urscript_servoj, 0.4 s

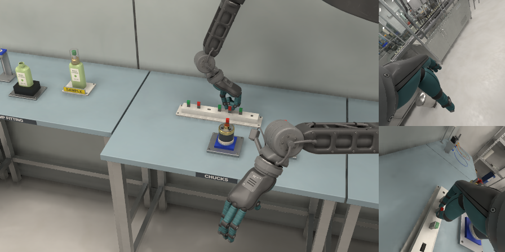R joints -31 52 -22 71 -88 60 28, 48 -456 58, 0 0 -100, -55 83 0, 3, tips 15 33 124, 16 58 126, 7 43 74, -10 40 66. L joints 25 12 -37 83 2 -66 38, 599 95 292, 0 0 -100, -100 0 0, 96, tips 15 12 123, 21 -106 124, 4 -106 125, -13 -107 122. Torso joints 747. Base. Camera 1210 593 1171, -53 -59 -61, -74 67 0
servoj([-0.5387, 0.9010, -0.3832, 1.2338, -1.5369, 1.0440, 0.4804]) # right
rq_move(248) # right
set_thumb([0.015, 0.033, 0.124]) # right
set_index([0.016, 0.058, 0.126]) # right
set_middle([0.007, 0.043, 0.074]) # right
set_ring([-0.010, 0.040, 0.066]) # right
servoj([0.4310, 0.2124, -0.6501, 1.4454, 0.0384, -1.1467, 0.6625]) # left
rq_move(0) # left
set_thumb([0.015, 0.012, 0.123]) # left
set_index([0.021, -0.106, 0.124]) # left
set_middle([0.004, -0.106, 0.125]) # left
set_ring([-0.013, -0.107, 0.122]) # left
set_torso([0.747])
set_base([0.000, 0.000, 0.0000])

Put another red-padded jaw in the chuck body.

servoj([-0.5846, 0.9447, -0.3668, 1.3024, -1.5228, 1.0348, 0.5067]) # right
rq_move(255) # right
set_thumb([0.016, 0.046, 0.120]) # right
set_index([0.018, 0.046, 0.121]) # right
set_middle([0.007, 0.043, 0.070]) # right
set_ring([-0.010, 0.040, 0.061]) # right
set_base([0.000, 0.000, -0.0003])
